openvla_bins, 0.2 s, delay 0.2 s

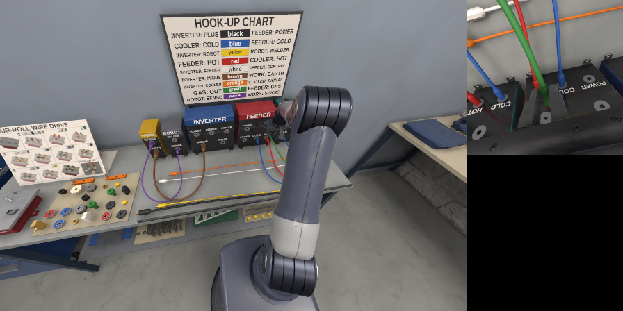R 198 -112 843, -10 36 93, -97 18 -18, 16. Base. Head -8 48. Camera 718, 0 -67 -74

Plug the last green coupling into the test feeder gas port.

129 125 132 128 129 129 0 128 128 128 128 128
